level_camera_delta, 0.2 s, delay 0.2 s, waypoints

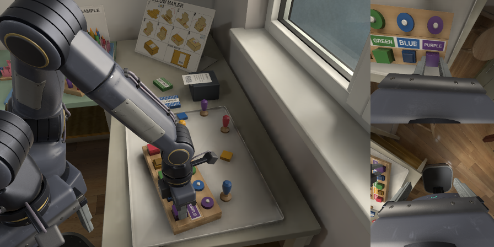R -215 438 223, 0 100 0, -64 0 -77, 110. L -27 630 431, 0 100 0, 36 0 -93, 32. Base. Camera 688, -1 63 77, 100 2 0

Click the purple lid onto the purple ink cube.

R502500500 L500500500500500500509 B500500499
